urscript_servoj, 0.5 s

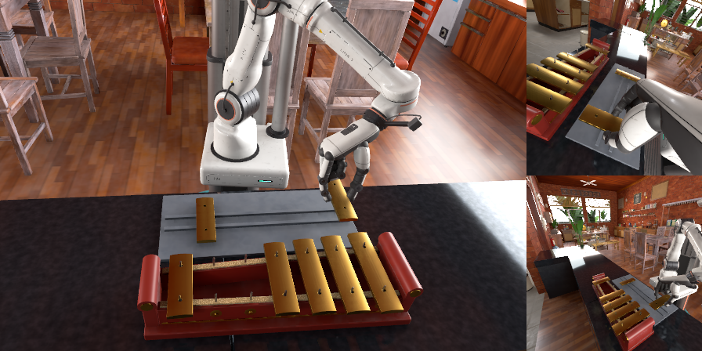R joints -56 8 108 -68 103 122, 440 277 91, 30 4 -95, 13 -99 0, 22, tips 21 36 176, 21 97 178, 9 62 94, -14 58 83, -30 58 75. Torso joints 346. Base. Camera 1158 18 711, -78 7 -62, 2 100 8
servoj([-0.9785, 0.1432, 1.8869, -1.1809, 1.7994, 2.1352])
rq_move(214)
set_thumb([0.021, 0.036, 0.176])
set_index([0.021, 0.097, 0.178])
set_middle([0.009, 0.062, 0.094])
set_ring([-0.014, 0.058, 0.083])
set_little([-0.030, 0.058, 0.075])
set_torso([0.346])
set_base([0.000, 0.000, 0.0000])

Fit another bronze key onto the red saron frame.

servoj([-0.7573, 0.0892, 1.8248, -1.2324, 1.7543, 1.9274])
rq_move(241)
set_thumb([0.024, 0.070, 0.166])
set_index([0.026, 0.064, 0.167])
set_middle([0.009, 0.064, 0.089])
set_ring([-0.014, 0.061, 0.080])
set_little([-0.030, 0.059, 0.073])
set_base([0.000, 0.000, 0.0001])
